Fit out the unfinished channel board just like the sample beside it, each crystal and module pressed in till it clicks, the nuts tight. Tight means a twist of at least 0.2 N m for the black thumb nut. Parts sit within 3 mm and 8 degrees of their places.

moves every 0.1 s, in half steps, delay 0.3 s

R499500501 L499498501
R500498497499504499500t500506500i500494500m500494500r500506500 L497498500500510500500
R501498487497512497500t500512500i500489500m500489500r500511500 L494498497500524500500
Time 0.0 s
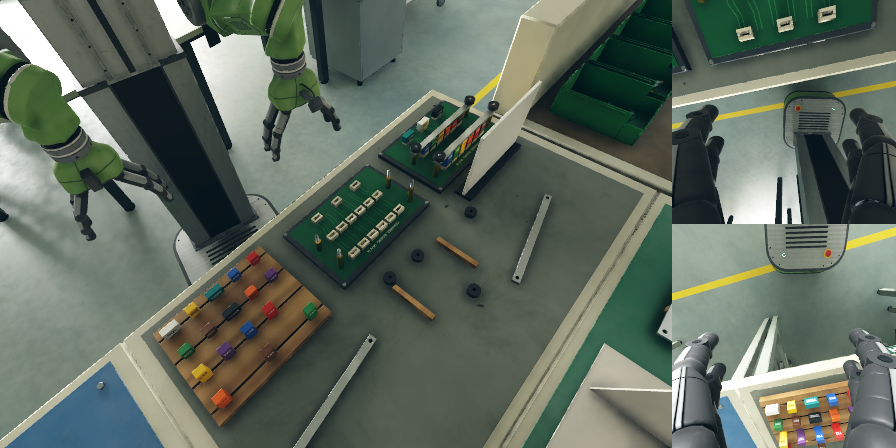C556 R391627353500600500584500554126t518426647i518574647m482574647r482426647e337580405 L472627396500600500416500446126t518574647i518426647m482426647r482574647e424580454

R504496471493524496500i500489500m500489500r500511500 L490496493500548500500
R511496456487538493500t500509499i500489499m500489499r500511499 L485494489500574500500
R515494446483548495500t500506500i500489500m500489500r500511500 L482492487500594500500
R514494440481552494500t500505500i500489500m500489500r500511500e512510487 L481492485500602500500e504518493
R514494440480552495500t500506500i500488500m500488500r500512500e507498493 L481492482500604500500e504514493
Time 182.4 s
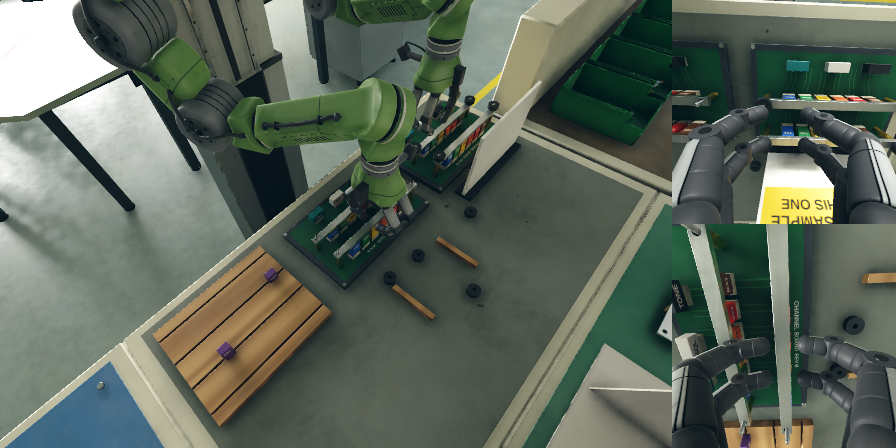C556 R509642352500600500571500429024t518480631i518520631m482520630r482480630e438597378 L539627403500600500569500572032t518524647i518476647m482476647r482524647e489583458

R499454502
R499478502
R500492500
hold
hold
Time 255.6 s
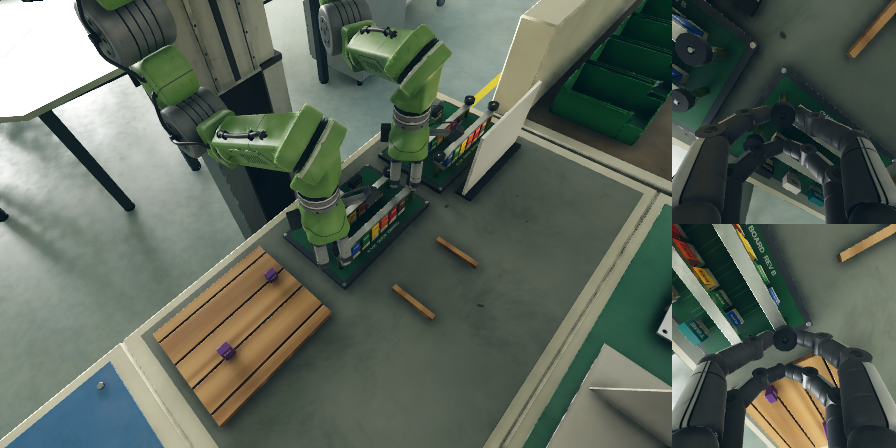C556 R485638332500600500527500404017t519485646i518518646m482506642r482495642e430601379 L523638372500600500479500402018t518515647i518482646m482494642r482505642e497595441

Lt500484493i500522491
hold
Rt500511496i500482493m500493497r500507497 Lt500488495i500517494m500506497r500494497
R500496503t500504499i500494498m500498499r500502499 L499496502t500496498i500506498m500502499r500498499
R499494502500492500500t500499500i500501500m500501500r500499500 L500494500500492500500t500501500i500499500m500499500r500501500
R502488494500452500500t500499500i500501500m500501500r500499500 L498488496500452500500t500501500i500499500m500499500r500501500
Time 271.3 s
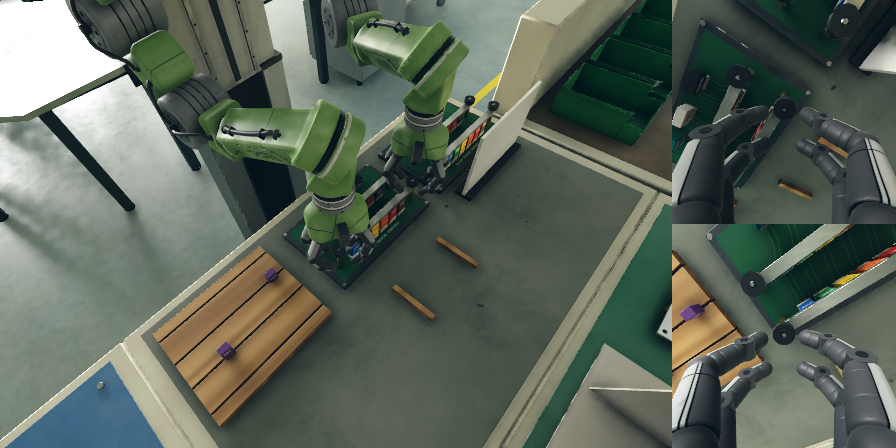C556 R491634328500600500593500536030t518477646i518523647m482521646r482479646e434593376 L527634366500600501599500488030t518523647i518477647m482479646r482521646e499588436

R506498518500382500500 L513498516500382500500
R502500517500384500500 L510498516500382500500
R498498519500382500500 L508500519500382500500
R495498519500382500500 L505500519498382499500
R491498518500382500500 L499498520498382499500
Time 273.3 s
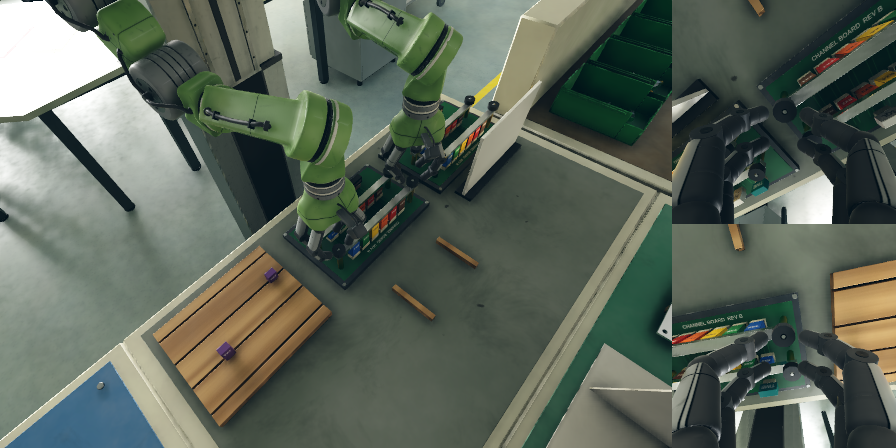C556 R487636336500600500420500440030t518477646i518523647m482522646r482478646e426582382 L527636376500600500401500486030t518523647i518477647m482477647r482523647e496577446

Rt500504500i500495500m500496500r500504500 Lt500499500i500502500m500502500r500498500
R499500502498496499500t501500500i500499500m500498500r500501500 L499500502500496500500t500494497i500509497m500508497r500493497
R500500503498508499500t500505498i500492496m500493497r500507497 L502500501500508500500t500488495i500517493m500515494r500486494
R504500508500548500500t500510496i500484493m500486494r500514494 L508500503500548500500t500484493i500522490m500520491r500481491
R509498512500590500500t500515494i500478490m500481491r500519491 L515500507500590500500m500514494r500485494
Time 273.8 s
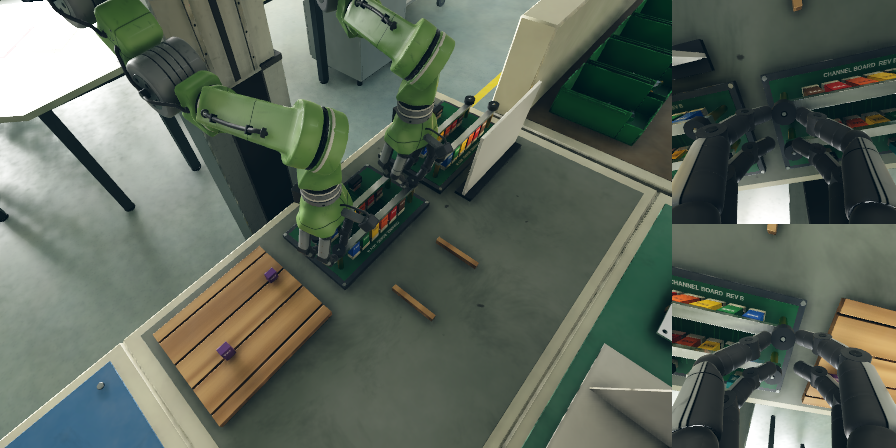C556 R486638335499600500451500413020t518481647i518518647m482517646r482484646e426581382 L525638375500600500416500446021t518518647i518481647m482483647r482517647e495575447

R513498513500612500500i500479491m500486494 L519498505500612500500t500484494i500522491m500510496
R515498510500618500500t500515494i500479491m500490496r500510496e505508497 L519498502500618500500m500509496e506522492
R516498505500620500500 L518498496500618500500
R517498501498618499500 L516498492500618500500
R517498498498618499500 L514498488500618500500
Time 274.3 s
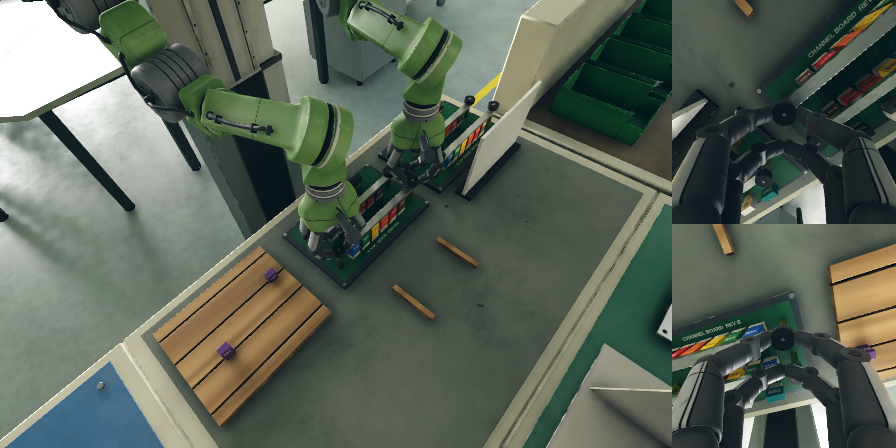C556 R488638337500600500409500459018t518483646i518516646m482506642r482495642e426583382 L528638376500600500400500508017t518516646i518483646m482495642r482506642e496577446

R515498494500618500500 L511500486500618500500
R513498490500618500500 L508498483498618499500
R510498487500618500500 L504498482498618499500
R506498487498618499500 L499498482500618500500
R502498484500618500500 L495498481500618500500
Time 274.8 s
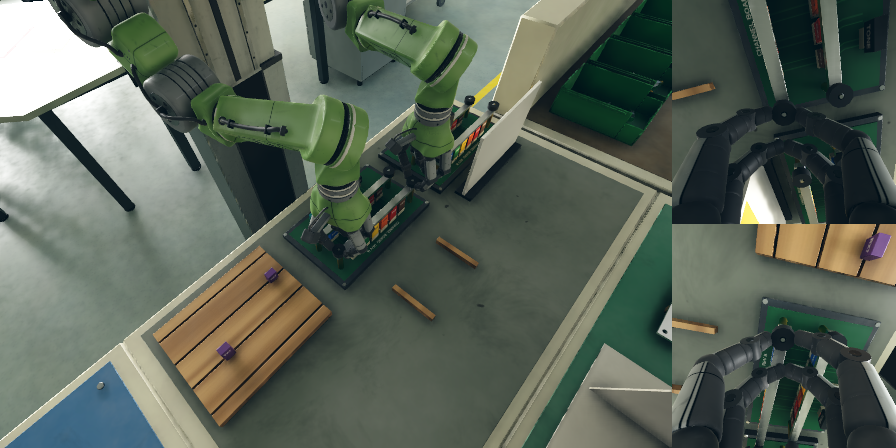C556 R492638336500600500420499561017t518483646i518516646m482506642r482495642e430587380 L532638373500600500459500591017t518516647i518483646m482495642r482506642e498582442

R500498484500618500500 L491498483500618500500
R495498483500618500500 L488498486500618500500
R491498485500618500500 L483498489500618500500
R487498487500618500500 L481498492500616500500
R485498490500618500500 L480498497500616500500
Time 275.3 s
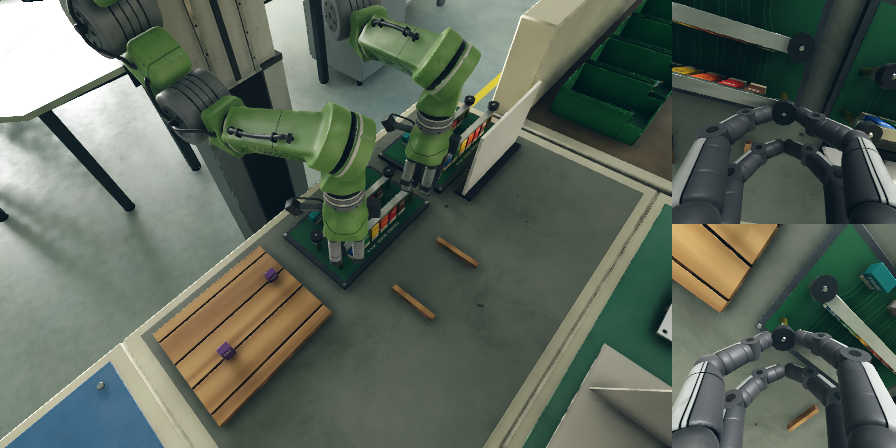C556 R494638332500600500515500599017t518483646i518516646m482506642r482495642e433591377 L531638368500600500560500580017t518516647i518483646m482495642r482506642e500585438

R482498494500618500500 L479498501500618500500
R480498497500618500500 L479498504499618502500
R480498499500618500500 L479498507499618502500
R481498505502618501500 L482498514500618500500
R481498508502618501500 L485498516500618500500
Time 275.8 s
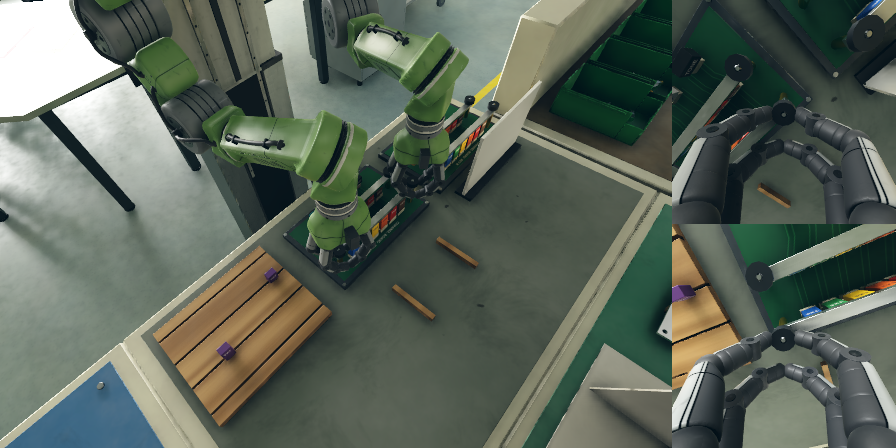C556 R491638328501600500594499535017t518483646i518517646m482506642r482495642e433595376 L527638366500600500599500487017t518516647i518483646m482495642r482506642e499588437

R483498512500618500500 L488500519500618500500i500521491m500508496r500492496
R483498515500618500500 L491498521500618500500
R489498517500618500500e491502508 L495498522500618500500
R491498518500610500500 L499498520500608500500
R494496513500570500500 L502498514500570500500
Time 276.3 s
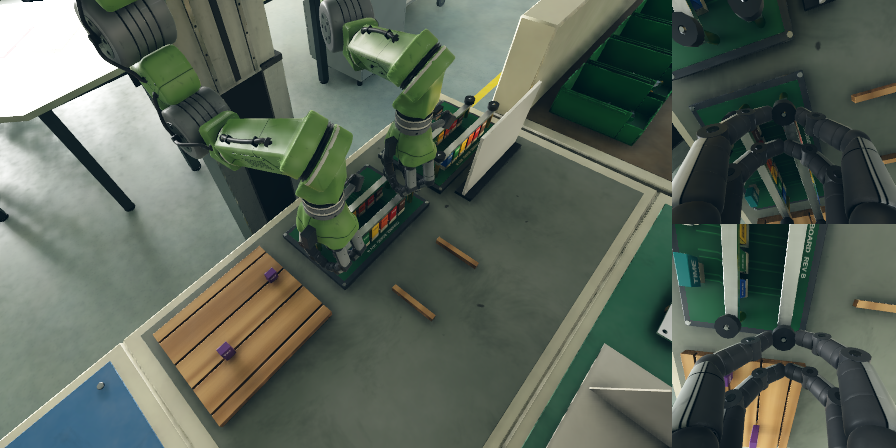C556 R487638329500600500575500434017t518483646i518517646m482506642r482495642e432599377 L523638369500600500536500407017t518516647i518483646m482495642r482506642e498592440

hold
hold
R499498502500500500500
hold
hold
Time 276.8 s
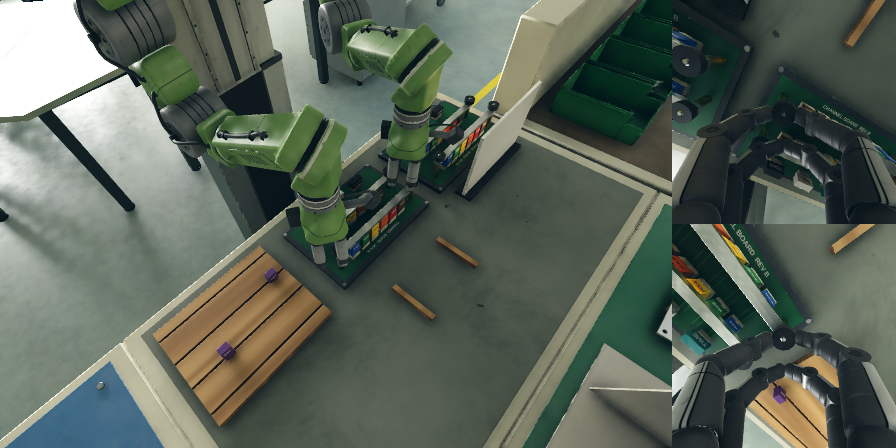C556 R485638331500600500522500402017t518483646i518517646m482506642r482495642e430600379 L523638372500600500474500403017t518516647i518483646m482495642r482506642e497595442

R500494503t500510496i500483494m500493497r500507497 L500496503t500489495i500515494m500506497r500494497
R500492503500492500500t500504499i500494498m500498499r500503499 L499492502500492500500t500496498i500505498m500502499r500498499
R502488497500452500500t500499500i500501500m500501500r500499500 L499488494500454500500t500501500i500499500m500499500r500501500
R506484489501408498500t500499500m500501500r500499500 L500484487498410499500t500501500i500499500m500499500r500501500
R509482489501386498500t500498500i500501500m500502500r500498500 L501482486500386497500t500502500i500499500m500498500r500502500
R510484490500382500500t500498500i500502500m500502500r500498500 L504486485500382500500t500502500i500498500m500498500r500502500
R513490493500382500500t500495500i500504500m500509502r500490502 L507492485500382500500t500505500i500495500m500490502r500509502
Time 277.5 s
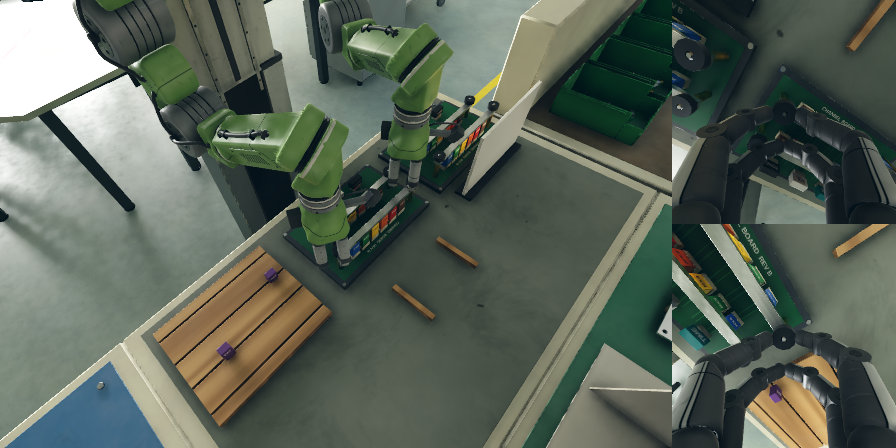C556 R486637331499600500535500406020t518482646i518518647m482507643r482494643e430600378 L523637371499600500487500401020t518517647i518482647m482494643r482507643e497594442

R517496495500382500500t500497500i500504500m500511503r500488503 L511496486500384500500i500496500m500488503r500511503
R516500500500382500500t500498500m500511503r500488503 L516498490500384500500t501503500i500498500m500488503r500511503
R515500504500382500500m500508502r500492502 L517498495500382500500m500492502r500508502
R514498508500384500500r500495501 L517498501500382500500
R514498511498384499500t500499500m500503501 L518500504498382499500m500497501r500503501e504490498
